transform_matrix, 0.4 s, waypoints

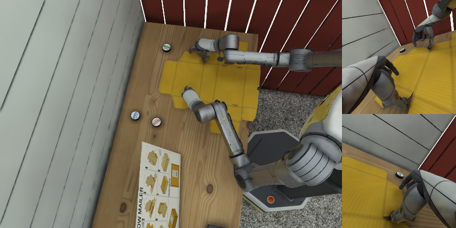R 752 -79 27, 23 22 -95, 94 20 28, 44, tips 12 9 133, 16 93 134, 6 47 80, -11 44 72. L 622 132 27, 22 -22 -95, -94 20 -27, 46, tips 12 -8 133, 16 -94 135, 6 -47 80, -11 -44 71. Base. Camera 260 577 1388, 27 -21 -94, -76 -65 -7
right matrix: -0.248 0.941 0.232 0.752 0.955 0.198 0.220 -0.079 0.161 0.276 -0.948 0.027; gripper: 0.044; thumb: 0.012 0.009 0.133; index: 0.016 0.093 0.134; middle: 0.006 0.047 0.080; ring: -0.011 0.044 0.072
left matrix: -0.252 -0.941 0.224 0.622 -0.954 0.203 -0.221 0.132 0.163 -0.269 -0.949 0.027; gripper: 0.046; thumb: 0.012 -0.008 0.133; index: 0.016 -0.094 0.135; middle: 0.006 -0.047 0.080; ring: -0.011 -0.044 0.071
base: 0.000 0.000 0.000

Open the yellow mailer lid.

right matrix: -0.232 0.944 0.235 0.755 0.959 0.181 0.219 -0.044 0.164 0.276 -0.947 0.022; gripper: 0.047; thumb: 0.011 0.006 0.133; index: 0.016 0.094 0.135; ring: -0.011 0.044 0.071
left matrix: -0.264 -0.938 0.227 0.655 -0.950 0.213 -0.227 0.186 0.165 -0.275 -0.947 0.027; thumb: 0.011 -0.007 0.133; index: 0.016 -0.095 0.135; middle: 0.006 -0.047 0.081; ring: -0.010 -0.044 0.071
